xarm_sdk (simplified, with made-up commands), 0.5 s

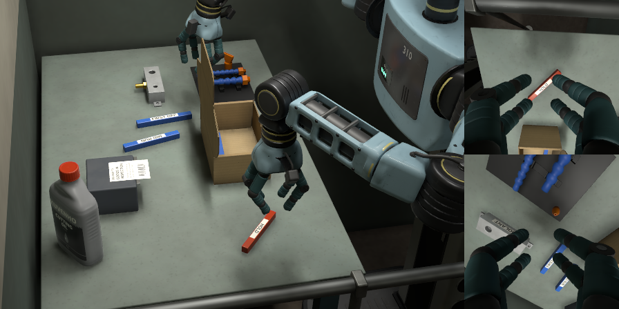R 465 -341 114, 17 -9 -98, -52 84 -17, 30, tips 19 -23 131, 19 23 131, -19 23 131, -19 -23 131. L 435 211 139, 0 0 -100, 100 0 0, 25, tips 19 21 131, 19 -20 131, -19 -20 131, -19 20 131. Base. Camera 761 1170 1001, -20 -77 -60, -97 23 2
right.set_servo_cartesian([464.7, -341.4, 113.7, -170.2, 5.4, -147.0])
right.set_gripper_position(228)
right.move_thumb(18.6, -23.3, 131.3)
right.move_index(18.6, 22.9, 131.0)
right.move_middle(-18.6, 23.0, 131.3)
right.move_ring(-18.6, -22.8, 130.8)
left.set_servo_cartesian([435.2, 210.8, 138.7, 179.8, -0.1, 90.2])
left.set_gripper_position(188)
left.move_thumb(18.6, 20.6, 130.8)
left.move_index(18.6, -20.3, 130.7)
left.move_middle(-18.6, -20.3, 130.7)
left.move_ring(-18.6, 20.4, 131.0)
base.move(0.0, 0.0, 0.0)

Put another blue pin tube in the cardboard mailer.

right.set_servo_cartesian([547.8, -284.4, 68.3, -179.0, 0.7, -172.0])
right.set_gripper_position(231)
right.move_thumb(18.6, -23.6, 131.3)
right.move_index(18.6, 23.0, 130.9)
right.move_middle(-18.6, 23.1, 131.3)
right.move_ring(-18.6, -22.9, 130.7)
left.set_servo_cartesian([436.1, 211.1, 138.5, 179.9, -0.1, 90.2])
left.set_gripper_position(189)
left.move_thumb(18.5, 20.8, 130.8)
left.move_index(18.6, -20.6, 130.8)
left.move_middle(-18.6, -20.6, 130.8)
left.move_ring(-18.6, 20.4, 130.7)
base.move(0.1, -0.1, 0.0)
